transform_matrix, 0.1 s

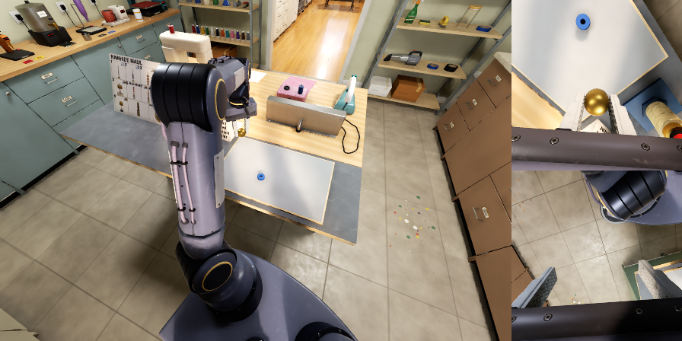R 179 -279 350, 0 0 -100, 0 100 0, 110. L 462 411 187, 0 0 -100, -83 56 0, 31. Camera 34 43 653, 51 36 -78, 57 -82 0
right matrix: -1.000 -0.001 -0.003 0.179 -0.001 1.000 0.000 -0.279 0.003 0.000 -1.000 0.350; gripper: 0.110
left matrix: -0.555 -0.832 0.001 0.462 -0.832 0.555 0.000 0.411 0.000 -0.001 -1.000 0.187; gripper: 0.031

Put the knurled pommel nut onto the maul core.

right matrix: -1.000 -0.001 -0.001 0.179 -0.001 1.000 -0.001 -0.279 0.001 -0.001 -1.000 0.350
left matrix: -0.417 -0.909 -0.001 0.440 -0.909 0.417 -0.001 0.455 0.001 0.001 -1.000 0.212; gripper: 0.000
